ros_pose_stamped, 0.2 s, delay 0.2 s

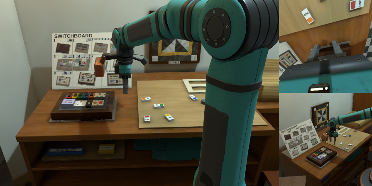R 518 317 874, 0 1 -100, -99 -14 0, 44. Camera -379 145 1318, 88 11 -46, 12 -99 -1
pose: {position: {x: 0.5183, y: 0.3166, z: 0.8737}, orientation: {x: -0.755, y: 0.655, z: 0.004, w: 0.002}}
gripper: {position: 0.0439}

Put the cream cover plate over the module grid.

pose: {position: {x: 0.5810, y: 0.2142, z: 0.8739}, orientation: {x: -0.755, y: 0.655, z: 0.001, w: 0.000}}
